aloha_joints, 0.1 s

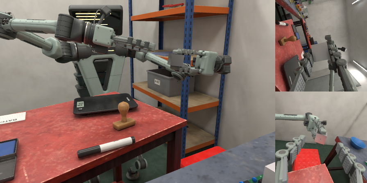R joints 120 42 -118 82 4 39 -85, 686 -37 935, 30 92 -25, 95 -28 13, 80. L joints 66 26 -39 55 142 -72 16, 719 62 893, 7 -98 16, 0 16 99, 35. Torso joints 128. Camera 1227 -346 978, -85 43 -28, 46 89 -2
[1.151, 0.461, -0.673, 0.965, 2.479, -1.250, 0.271, 0.31, 2.087, 0.731, -2.064, 1.429, 0.067, 0.680, -1.490, 0.69, 0.128]

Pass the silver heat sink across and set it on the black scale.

[1.133, 0.403, -0.594, 0.964, 2.442, -1.242, 0.294, 0.22, 2.064, 0.745, -2.047, 1.476, 0.103, 0.574, -1.477, 0.69, 0.130]
